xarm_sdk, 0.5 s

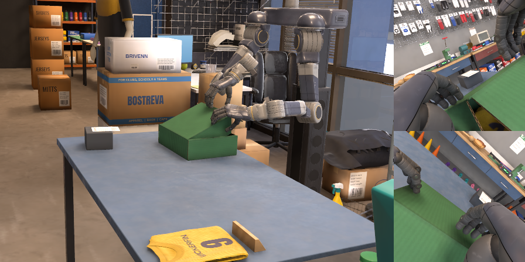R 436 88 982, 19 0 -98, 98 4 19, 58, tips 15 11 125, 21 84 125, 4 84 125, -13 84 122, -28 86 109. L 490 223 935, 34 -56 -76, -73 35 -59, 52, tips 15 -13 125, 21 -80 125, 4 -80 126, -13 -81 122, -28 -83 109. Base. Camera 1442 1994 1385, -42 -88 -23, -91 42 3
right.set_servo_cartesian([435.6, 88.1, 982.1, 169.3, 0.2, 92.2])
right.set_gripper_position(514)
right.move_thumb(14.9, 10.6, 124.7)
right.move_index(21.0, 83.5, 125.4)
right.move_middle(3.9, 83.8, 125.5)
right.move_ring(-12.8, 83.5, 121.9)
right.move_little(-28.0, 86.3, 108.7)
left.set_servo_cartesian([489.7, 223.1, 934.8, -142.0, -16.7, -128.3])
left.set_gripper_position(458)
left.move_thumb(15.4, -13.5, 124.8)
left.move_index(20.8, -80.1, 125.0)
left.move_middle(3.8, -80.3, 125.7)
left.move_ring(-12.7, -80.8, 122.0)
left.move_little(-27.6, -83.1, 108.9)
base.move(0.0, 0.0, 0.0)

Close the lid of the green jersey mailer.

right.set_servo_cartesian([433.9, 92.9, 969.5, 169.4, 0.2, 92.2])
right.set_gripper_position(516)
right.move_thumb(14.7, 10.3, 124.7)
right.move_index(21.0, 84.1, 125.4)
right.move_middle(3.9, 83.4, 125.4)
right.move_ring(-12.8, 83.7, 121.9)
right.move_little(-27.9, 86.2, 108.8)
left.set_servo_cartesian([490.0, 222.7, 934.2, -142.1, -16.7, -128.2])
left.set_gripper_position(442)
left.move_thumb(15.4, -14.4, 124.8)
left.move_index(21.8, -79.1, 126.0)
left.move_middle(3.8, -80.2, 124.7)
left.move_ring(-12.7, -80.6, 122.0)
left.move_little(-27.7, -83.2, 108.9)
base.move(0.1, 0.1, 0.0)
